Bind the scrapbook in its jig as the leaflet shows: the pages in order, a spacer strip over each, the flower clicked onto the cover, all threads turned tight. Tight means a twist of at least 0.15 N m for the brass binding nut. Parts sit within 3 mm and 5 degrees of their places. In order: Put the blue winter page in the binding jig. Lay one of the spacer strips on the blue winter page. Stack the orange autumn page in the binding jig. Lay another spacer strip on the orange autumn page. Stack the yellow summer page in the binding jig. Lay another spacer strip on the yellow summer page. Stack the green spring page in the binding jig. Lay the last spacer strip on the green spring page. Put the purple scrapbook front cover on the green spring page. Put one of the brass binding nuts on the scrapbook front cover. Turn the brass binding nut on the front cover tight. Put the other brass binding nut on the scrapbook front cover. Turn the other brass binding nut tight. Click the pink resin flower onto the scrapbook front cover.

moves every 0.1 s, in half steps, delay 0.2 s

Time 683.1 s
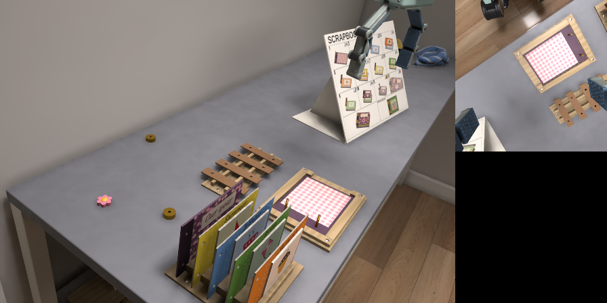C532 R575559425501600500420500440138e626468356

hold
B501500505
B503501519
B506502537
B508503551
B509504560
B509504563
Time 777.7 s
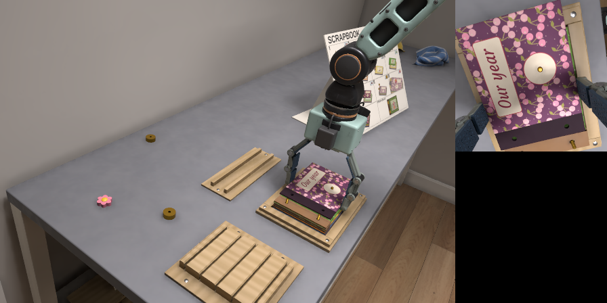C532 R560624415501600499582499443114e601482387

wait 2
R502486499499502502500
R503476497501502502500
R503480497
hold
R500500500
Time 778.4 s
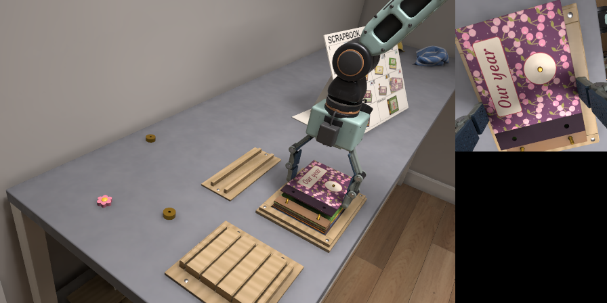C532 R560620415500600500582500442114e603480384

hold
hold
hold
R490498485498500499500
R479498471499500498500
R480500474499500498500
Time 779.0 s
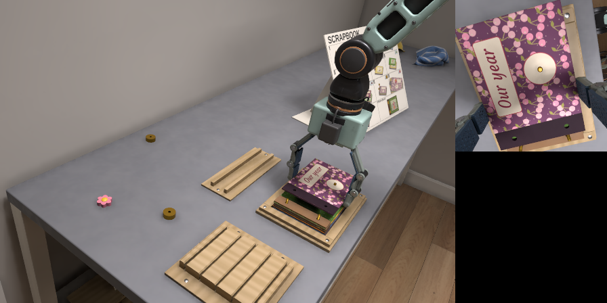C532 R560620415500600500582500442114e603480384

R488502484
R496504493
R499508498
R500510500
R500508500
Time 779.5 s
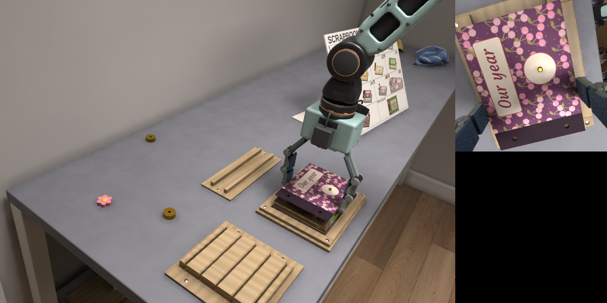C532 R556621409501600499582498442114e600480383

hold
hold
R500500500
hold
R500502500
R500506500
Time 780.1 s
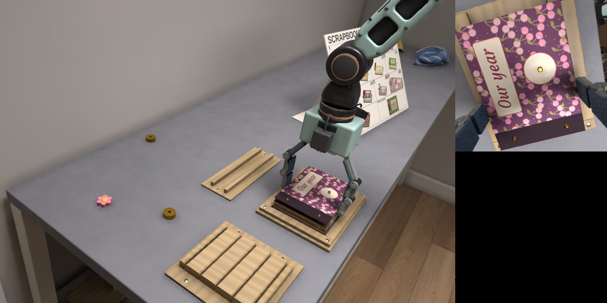C532 R556622409501600498582498442114e600481384

R500510500
hold
R502502501500500500511
hold
hold
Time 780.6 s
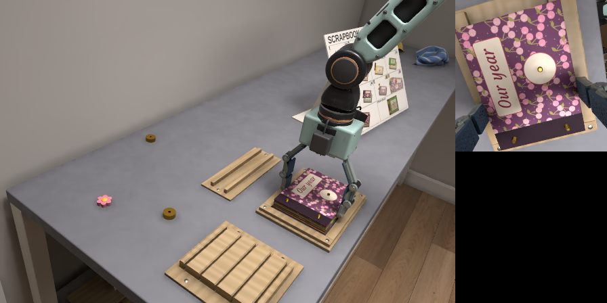C532 R556624409501600499582498442114e599481385

hold
hold
hold
R494472498
R487448496500500500489
R457456490
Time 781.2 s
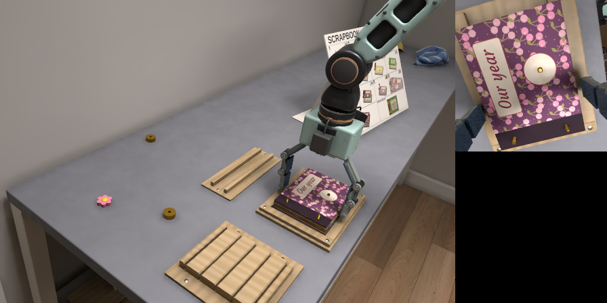C532 R557623409501600498582498442125e599481385

R427480486500500500477
R407496482
R406500480500498500484
R406502480
R403502481501500502483
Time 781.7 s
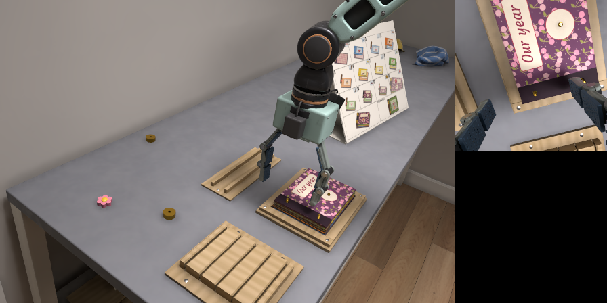C532 R540615406501600499582498442100e596481382

R404504479501500502500
R408504480501498502482
R407504482
R405504482499500502482
R406506480
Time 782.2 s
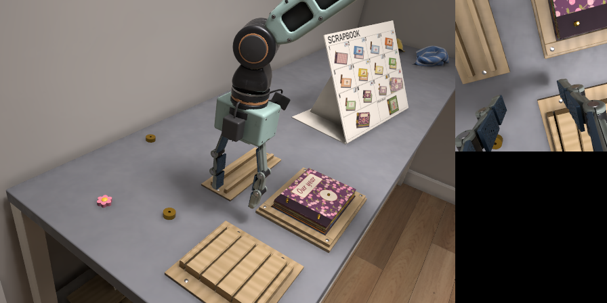C532 R513616401501600500582499443068e580490383

R406506480501500502485
R414504482
R423502485
R453502491
hold
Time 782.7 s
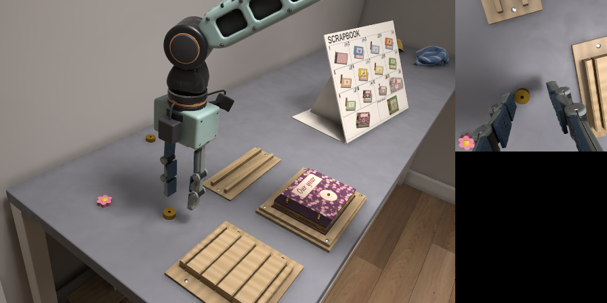C532 R488617396501600500582499443046e564503381

hold
hold
hold
hold
R501524504
R502546507500500500494
